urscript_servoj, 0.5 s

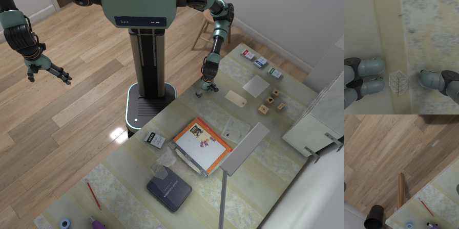R joints -12 139 120 -51 57 113, 411 -362 405, 0 0 -100, 0 100 0, 126, tips 0 -75 146, 12 74 147, -12 74 147. L joints -40 34 120 -154 76 -35, 215 346 8, 0 0 -100, 63 -78 0, 34, tips 0 26 129, 12 -25 130, -12 -25 130. Torso joints 779. Camera 1002 113 1242, -46 3 -89, 0 100 3
servoj([-0.2077, 2.4184, 2.0993, -0.8847, 0.9918, 1.9805]) # right
rq_move(0) # right
set_thumb([0.000, -0.075, 0.146]) # right
set_index([0.012, 0.074, 0.147]) # right
set_middle([-0.012, 0.074, 0.147]) # right
servoj([-0.6967, 0.5986, 2.0864, -2.6819, 1.3194, -0.6031]) # left
rq_move(186) # left
set_thumb([0.000, 0.026, 0.129]) # left
set_index([0.012, -0.025, 0.130]) # left
set_middle([-0.012, -0.025, 0.130]) # left
set_torso([0.779])

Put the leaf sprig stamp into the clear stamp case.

servoj([-0.7180, 0.5844, 2.0958, -2.6996, 1.3110, -0.6036]) # left
rq_move(187) # left
set_index([0.012, -0.024, 0.131]) # left
set_middle([-0.012, -0.024, 0.131]) # left
